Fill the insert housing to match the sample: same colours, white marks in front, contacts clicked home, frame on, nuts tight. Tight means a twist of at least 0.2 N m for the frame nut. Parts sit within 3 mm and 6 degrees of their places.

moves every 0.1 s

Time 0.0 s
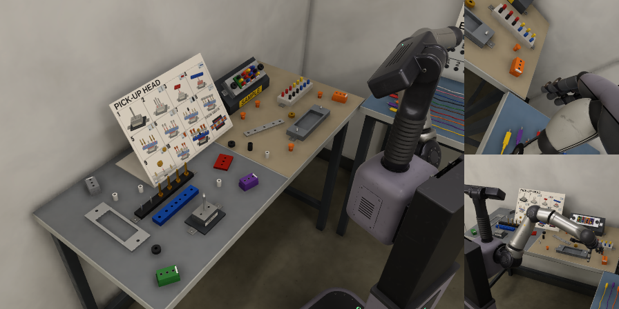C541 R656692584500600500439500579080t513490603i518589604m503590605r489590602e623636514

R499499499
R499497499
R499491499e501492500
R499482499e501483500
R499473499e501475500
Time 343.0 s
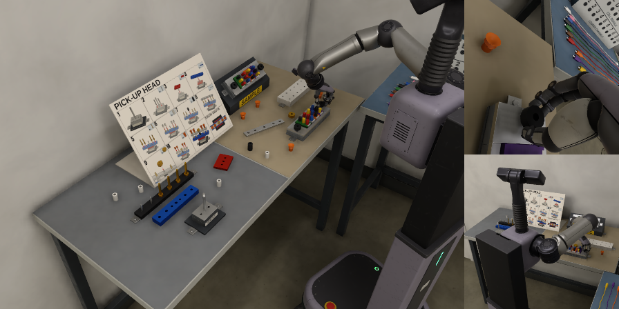C541 R589734600500600500596500527017t510523604i520554605m505553604r492534549e632654586

R501498500500576500500
R501498500500577500500
R501498501500577499500
R501498501500577499500t508523492i498490497r500501499
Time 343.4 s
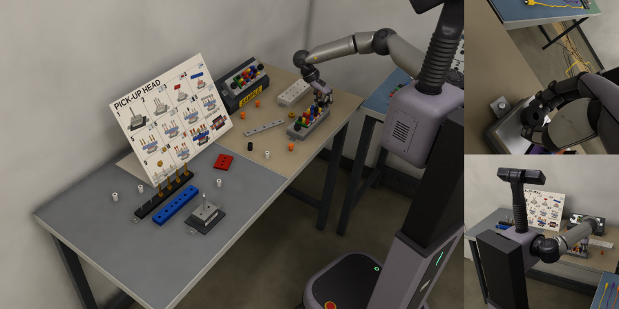C541 R589734600500600500585501447017t511524604i520555605m505553604r491535547e631662586

R502498500500577499500
R502498500500577500500t506518495i499492498m500496499e540510516
R502498500500577500500t502506498i500497499m500499499
R502498500499574500500t499499500i501500500m500501500r500499501
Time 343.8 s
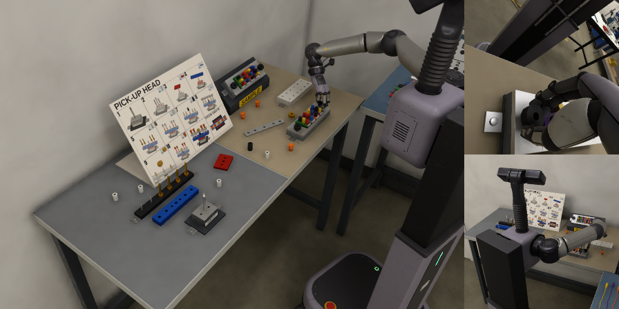C541 R589734600500600501518501402019t510523604i520555605m505554604r491536547e641665590

R502498499499559500500t500498500i500502500m500502500
R501498499499542500500t501497500i500503500m500503500
R500499499499524500500t502497500i500505500m500503500
Rt502494500i500505500m500506500r500499503
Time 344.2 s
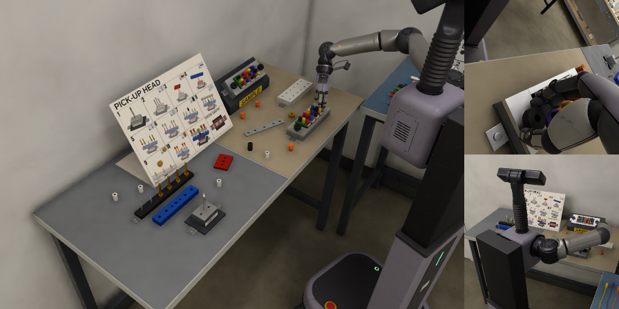C541 R589734600501600500473500404026t511520604i520559605m505558605r491535548e653664593

Rt502496500r500499505
R499499499r500500506
Rm501504501r500500505
hold
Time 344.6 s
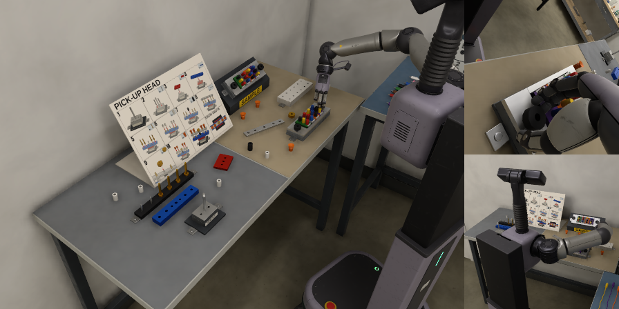C541 R589734601500600500471500404032t512516604i520562605m505561605r492534554e654664593

hold
R498499497m500504501
R498499497500487500500
R498499497500465500500
R498499498500444500500m499503500
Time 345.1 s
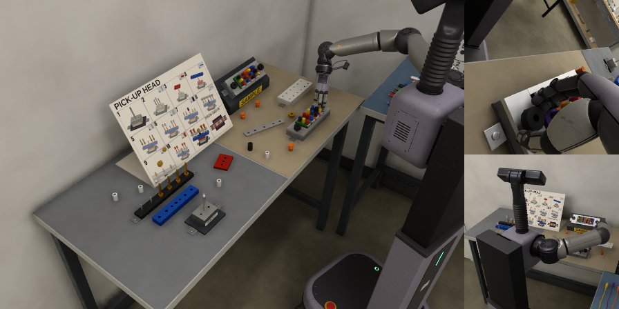C541 R589734600500600500477500403033t512516604i520562605m506562606r492534555e651664593

R499500498500432500500
R500499497500426500500
R501498498500425500500m500501500
R501498499500424499500m500498500
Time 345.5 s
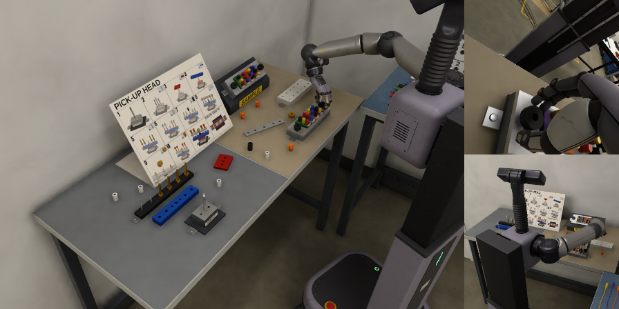C541 R589734600499600500547500412034t512516604i520562605m505565605r492534555e636666589

R500498500500424499500
R500498500501424499500
R500498500501424499500
R500498500501424499500
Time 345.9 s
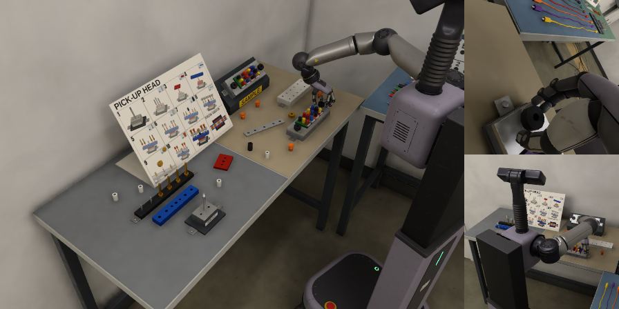C541 R589734600499600500597501475033t512516604i520562605m505563605r492534555e631661586

R500499499500424499500
R500499499500425499500
R500499499500425500500
R499498499500425500500
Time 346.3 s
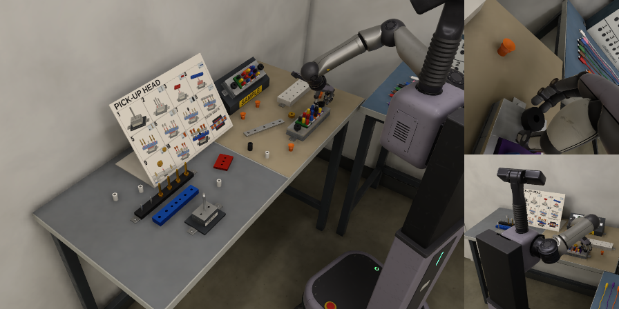C541 R589734601500600500577500564033t512516604i520562605m505563605r492534555e636653587

R499499498500425500500
R499499498500425499500
R499499497500425499500
R499499497500424500500
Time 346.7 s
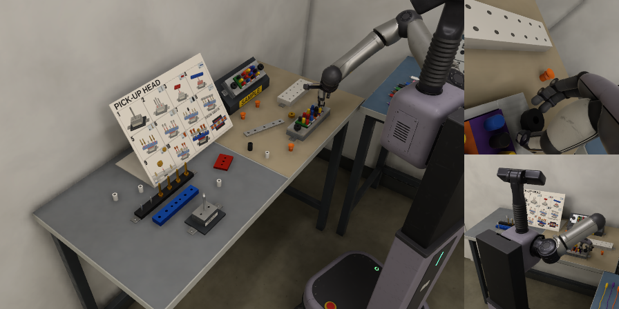C541 R589734601500600500515500599033t512516604i520562605m505563605r492534555e649646588

R500499497500424500500
R500499497500424500500t500505500i500495500m500495500e553495499
R500499497500424500500
R500499498500434501500i500495500m500495500
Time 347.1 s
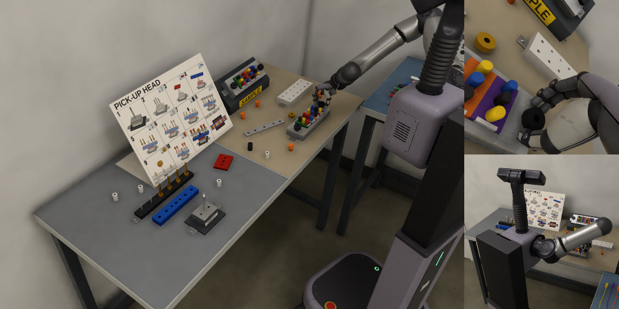C541 R589734600501600499429501570027t512519604i520558605m505559605r492534555e664643589

R499498500500451502500t500504500i500495500m500495500
R499498501500482501500t500504500i500495500m500499500
R499498500500519500500t500504500i500495500e504509504
R500498501500550500500t500501500i500499500m500498500
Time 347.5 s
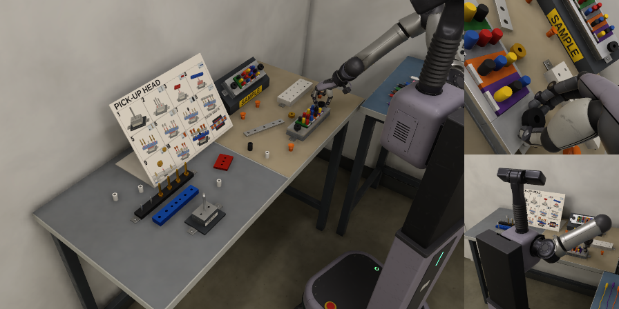C541 R588734600501600499410501543022t512521605i520554606m505557606r492534555e665640587

R500498501501567501500t501509498i499497499m500494498r500500499
R500498501502574501500t503517495i498492497m500489496r500500497
R500498500502575500500t503522492i498488496m500489495
R499498500502576500500i498489496m500491496
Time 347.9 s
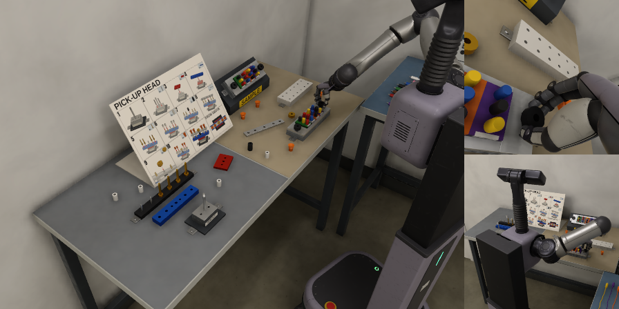C541 R589734600500600499464501593018t512523604i520554605m505554605r492534553e657645589

R500498499501576500500t504522492i498488496r500500498
R500498499501576500500m500491497r500500498
R500498499501576499500r500500498e457521495
R500498499501576499500
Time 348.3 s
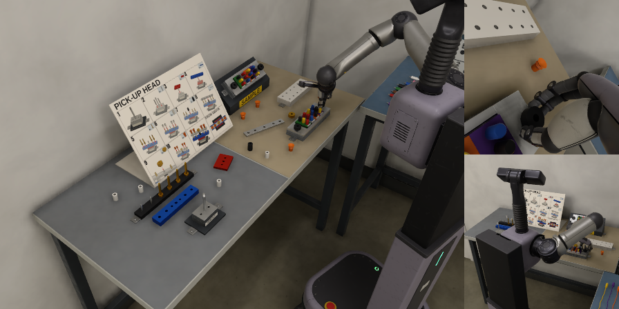C541 R589734601499600500545501589018t511522604i521553605m506553605r492534550e641649587

R500498498500576499500r500501498
R499498498500576500500
R499498498500576500500
R499498498500576500500t505522492m499491496r500501498
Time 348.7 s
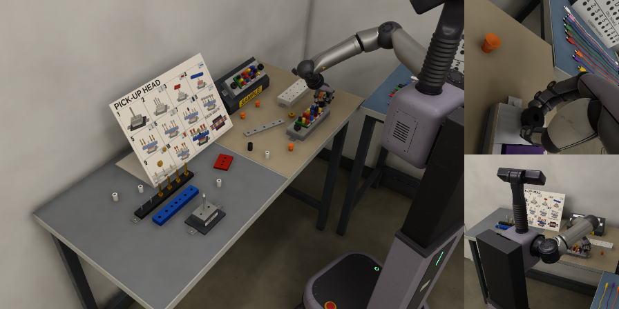C541 R589734600500600500597500526018t511523604i521553605m506554605r492535549e632657586

R499498498500575500500
R499498498500575500500
R500498498500575500500
R500498498500576500500
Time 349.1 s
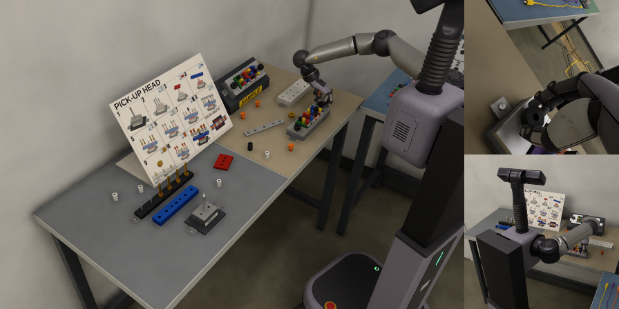C541 R589734600500600500589500455018t513523604i521554605m505554605r492536547e632664587

R500498498500576500500
R500498498500576500500t502511497i499494498m500496498
R499498498500575500500t500501500i500500501m500500501e552500514
R499498499499566500500t500499500i500502500m500502500
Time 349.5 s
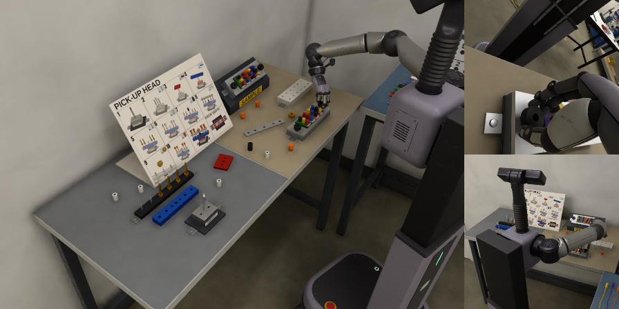C541 R589734600500600501517501401020t513522604i521554606m505554605r492536547e643665591

R499498499499550500500t500498500i500503500m500503500
R500499499499531500500t501497499i500504499m500504499
R500499498500516500500t501495500i500507500m500507500r500499502
Rr500499504
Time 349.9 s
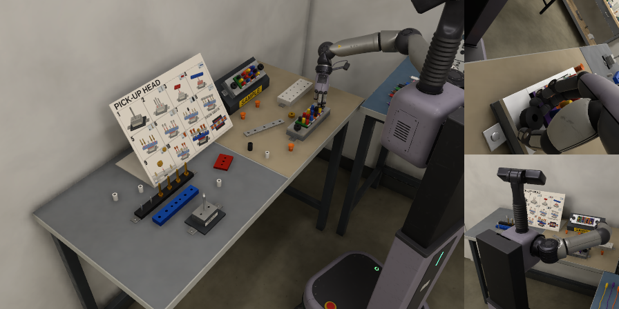C541 R589734600500600500472500404027t512518604i521559605m505558605r492536547e654665593

Rt500498500i499504500r500498505
Ri499501500m500505501r500499505
Rt500501500m500505501r500499504
R498499498500495500500m500506501r500500503
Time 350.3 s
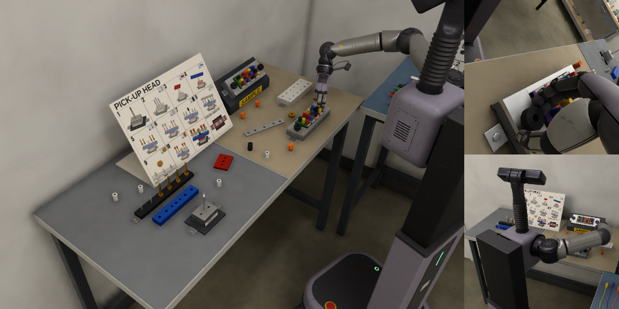C541 R589734600500600500470500405032t513516604i520562606m505559605r492534553e655664593

R499499498500476500500r500500502
R499500498500454500500m500506500
R499500498501436500500
R500500498500427500500
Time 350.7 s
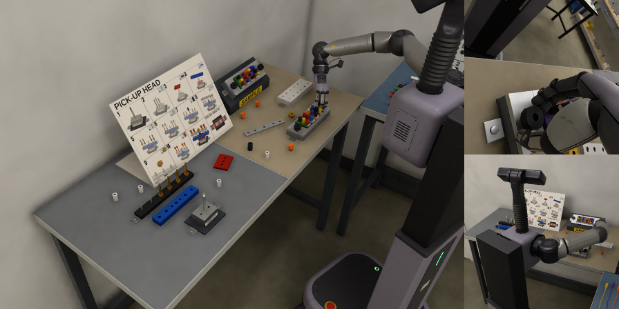C541 R589734600500600500498500400033t513517604i520562606m505562605r492534555e645666592

R500499497500424500500
R501498498500424499500m500498500
R500498499500424499500m500497500
R500498500500423499500m500497500
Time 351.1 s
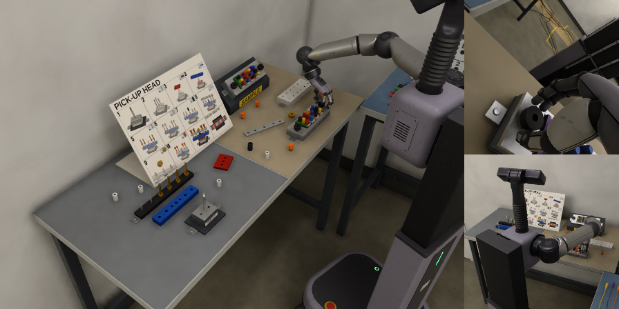C541 R589734600499600500578501438034t513517604i520562606m505564605r492534555e633665588

R500498500500423499500
R500498500501424499500
R500499499501424499500
R500499499500425500500
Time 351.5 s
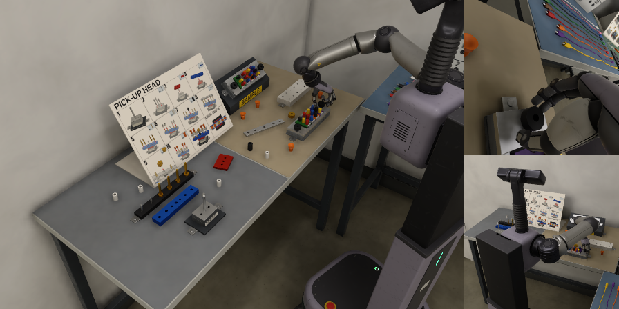C541 R589734601500600500599500517033t513517604i520562606m505563605r492534555e632659586

R500499499500425500500
R499499499500425500500
R499499499500425500500
R499499498500424499500e543482506
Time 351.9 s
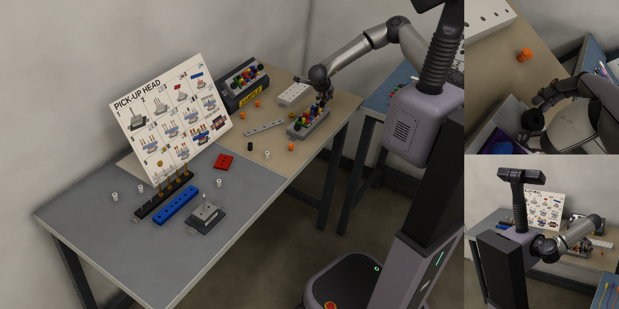C541 R589734601499600500554501584033t513517604i520562606m505563605r492534555e640651588

R500499498500424499500
R500499497500424500500
R499498497500425500500
R499499497500425500500t500504500i500495500m500496500
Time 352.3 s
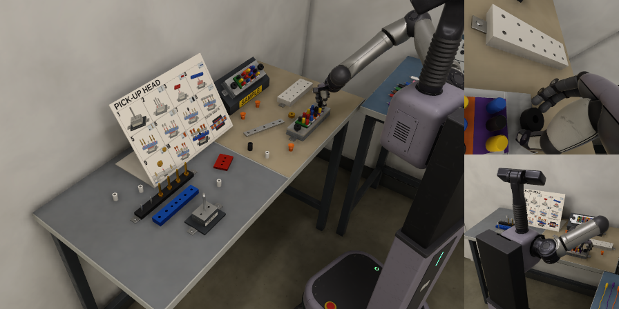C541 R589734601500600499473501596033t513517604i520562606m505563605r492534555e656646590

R499499497500425500500i500494500m500495500
R500500498500427501500t500504500i500494500
R500498499500442502500t500504500i500494500m500495500
R499497501501464502500t500504500i500494500m500495500
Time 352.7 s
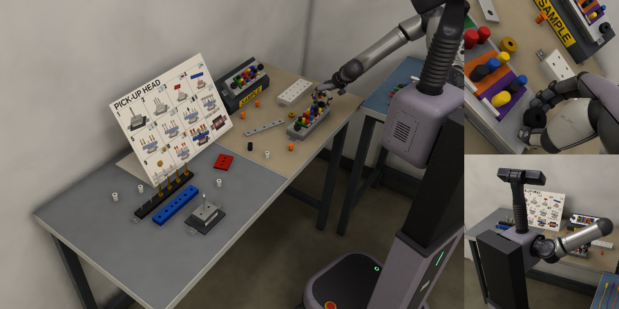C541 R589734600501600499413502549023t513521604i520556606m505558605r492534555e666642588

R499498500501501501500t500504500i500499499m500501500e504502501
R499499500500535500500t500503499i500497499m500499499
R500499501500560500500t501512497i499494498m500495498r500500499
R500498502501571501500t502519494i498490497m499490496r500500497
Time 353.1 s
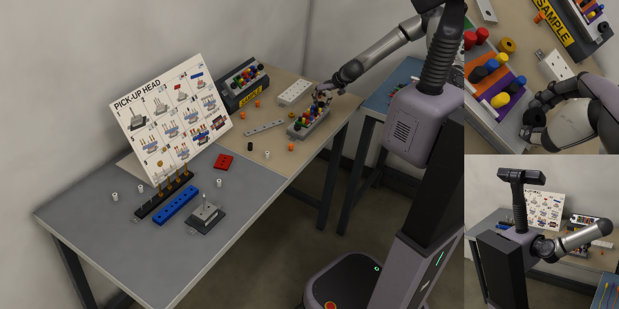C541 R589734600501600499423502564020t512523604i520554605m506557605r492534555e666644589

R500498501502575501500t502520493i498489496m499489496
R500498500502576500500t502521493i498489496e449509501
R501498500502576500500i498489497r500500498
R501498500501576500500i498490497r500500498
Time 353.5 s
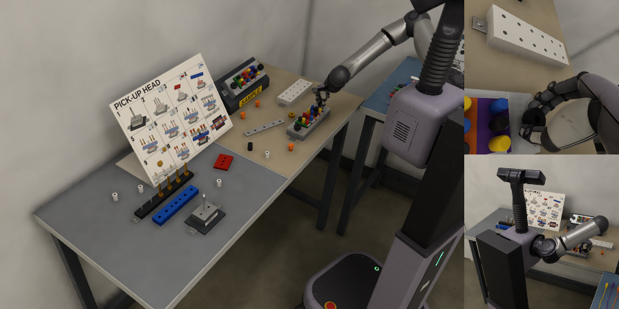C541 R588734601500600499495501600018t513523604i520552605m505555605r492534552e651647589

R502498499501576499500r500500498
R502498498501576499500
R502498498501575499500r500501498
R501498497500575499500
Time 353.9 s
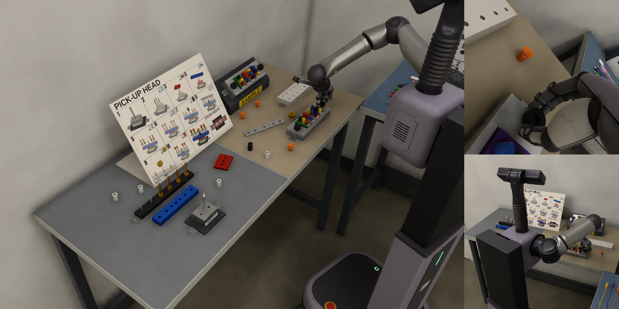C541 R589734601499600500563501577018t513523604i520552605m505555605r492534550e637653587

R501498497500575500500
R501498496500575500500t501521493m500491497r500501498
R500498496500575500500
R500498496500575499500
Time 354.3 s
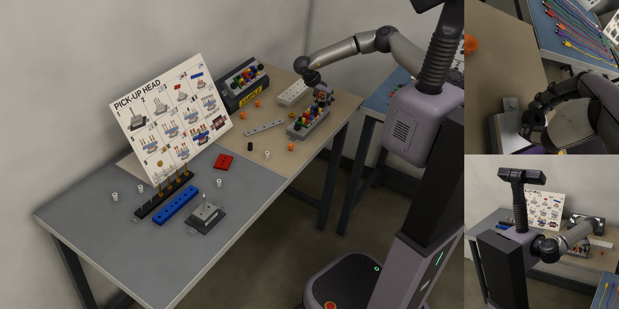C541 R589734601499600500600501495018t513523604i520553605m505555605r492535548e631660586

R499498496500575500500
R499498496500575500500
R499498497500575500500
R498498497500575500500t500516495i499492497m500493497r500501500e538511514
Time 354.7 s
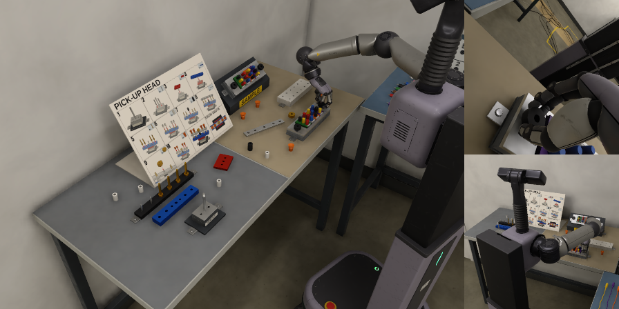C541 R589734601500600501564500423018t514523604i520553605m505555605r492535547e635666588

R498499497500575500500t500505499i500497499m500498499r500501500
R498498498499573500500t500499500i500501500m500501500r500499500
R498498498499559501500t500498500i499502500m500502500r500499500
R498498499499537501500t499497500i499503500m500503500
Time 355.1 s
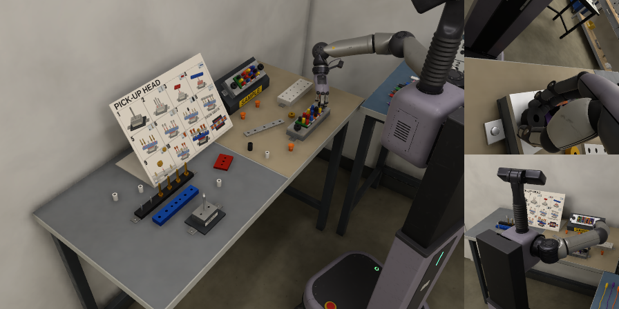C541 R589734600500600500490500400022t514520605i521555606m505556605r492535547e650667593

R499499499500499500500t500497500i499504500m500505500
R500499499500465500500t500495500i500507500m500505500r500499504
R500500499500441500500t499497500
R500499498500429500500t499499500m500503500r500500506
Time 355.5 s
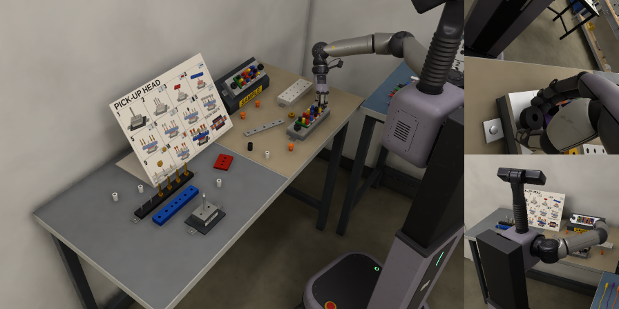C541 R589734600500600500508500400032t513516605i520561605m505561605r492534550e646667592

R500499498500425499500r500500505
R501499499500424499500
R501498500500424499500
R501498500500423499500
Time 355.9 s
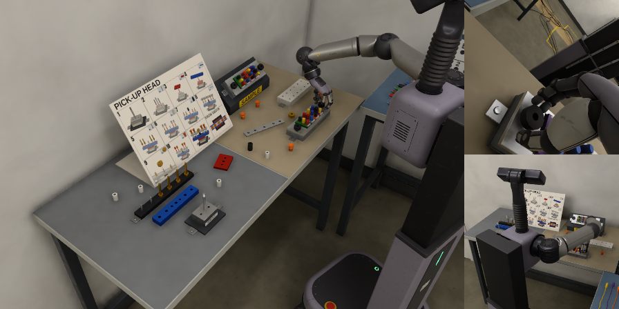C541 R589734600499600500578501438033t513516605i520562605m505563605r492534555e633667588

R500498500501424499500
R500499499501424499500
R500499499501424499500
R500499499500424499500
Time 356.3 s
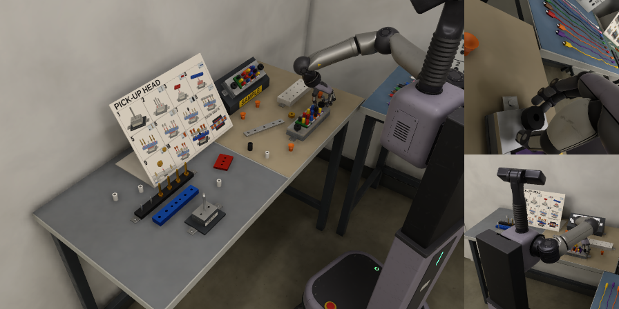C541 R589734600499600500599501517033t513517605i520562605m505563605r492534555e633660587

R500498499500425499500
R500498499500425499500
R500499499500425500500
R500499498500425500500
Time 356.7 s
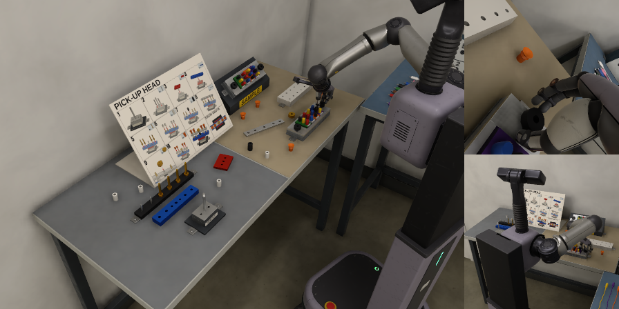C541 R589734601500600500554500584033t513517605i520562605m505563605r492534555e641652588

R499499498500425500500e551486506
R499499497500425500500
R499499497500424500500
R500499497500424500500t500505500i500495500m500496500
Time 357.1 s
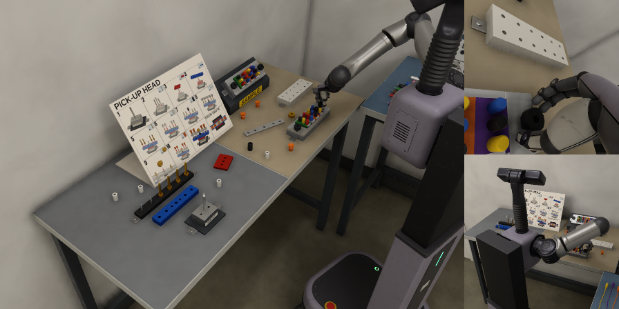C541 R588734601500600499474501596033t513517605i520562605m505563605r492534555e657648590

R500499498500424500500t500506500m500495500e547493496
R500499498500427500500i500494500
R499498499501442501500t500505500i500494500m500495500
R498497501501460502500t500504500i500494500m500495500
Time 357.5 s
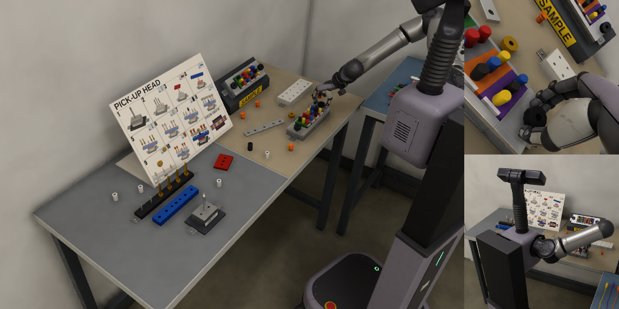C541 R589734600502600499413502549022t513522605i520556606m505558605r492534555e668644588

R498497501501478502500t500499500i500496500m500501500
R499498501t500508498i499497499m500498499
Rt500518494i499494497m500495497r500500498
Ri499495498m500494498
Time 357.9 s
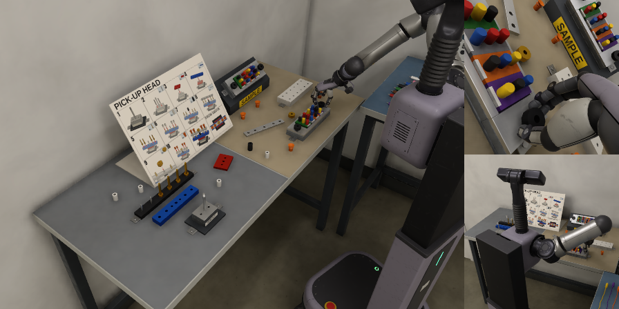C541 R589734600500600500405500531019t514522605i520554605m505556605r492534555e666640587

Rt500518494i499493498m500494498r500500498
Rt499519494i499492498m500493498r500500498
R499499500500513499500t499520493i498490497m499492497r500500498e507510504
R499499500500535499500r500500498
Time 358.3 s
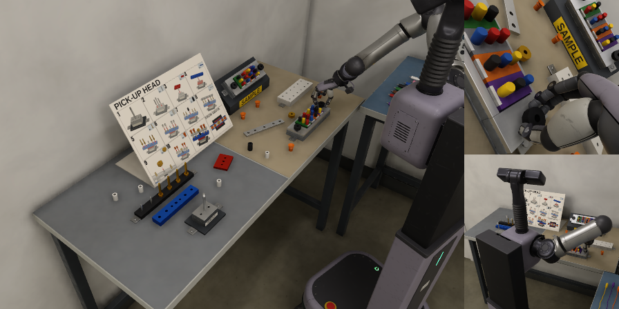C541 R589734600500600500405500533018t514524604i520553605m505555605r492534552e666640587

R499499501500556500500i498491497r500500498
R500498502501569501500m500492497r500500498
R500498503501575501500
R500498502502576501500t502520493r500501498
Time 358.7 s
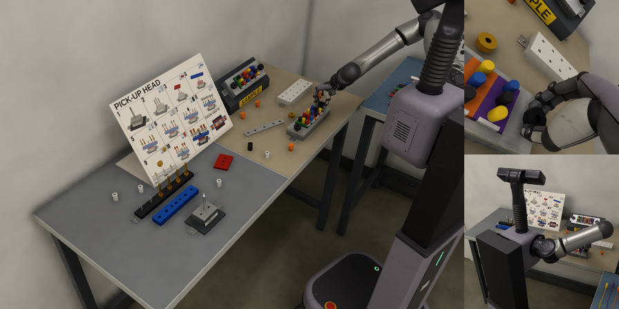C541 R588734600500600499445501584018t512524604i520553605m505556605r492534550e663648590

R501499502501576500500
R502498501501576499500
R502499500501576499500i499492497r500501499
R502499499501576499500
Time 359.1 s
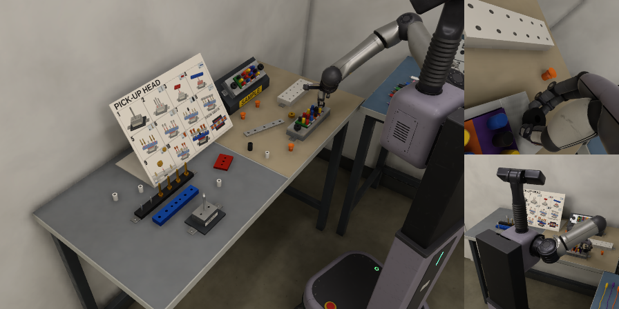C541 R588734601499600499526501597018t513523604i520553605m505555604r492535548e646650589

R502499499501576499500
R502498498500576499500e469526495
R502498497500576499500
R502499497499576500500
